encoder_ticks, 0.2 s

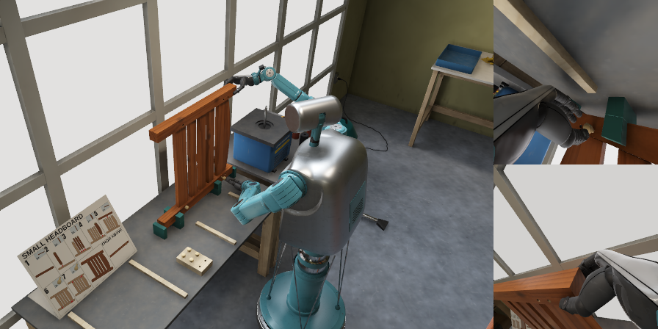R joints 90 50 -49 75 112 -56 43, 643 -216 542, 0 94 -34, 100 0 0, 38, tips 17 18 124, 21 71 125, 5 72 125. L joints 51 -4 -88 63 -31 -39 -36, 565 -127 72, 100 -3 -1, 3 77 64, 25, tips 15 -27 124, 22 -67 126, 4 -66 125. Torso joints 242. Base. Camera -380 1364 1474, 40 -70 -59, -85 -53 6
3077,2611,1496,2904,3322,1413,2541,38,17,18,124,21,71,125,5,72,125,2623,2008,1051,2770,1697,1599,1638,25,15,-27,124,22,-67,126,4,-66,125,242,0,0,2048

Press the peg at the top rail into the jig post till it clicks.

3077,2611,1495,2903,3322,1412,2542,24,20,57,110,20,46,117,5,57,120,2625,2005,1052,2763,1698,1604,1639,14,15,-32,124,22,-61,126,4,-61,125,242,0,0,2048
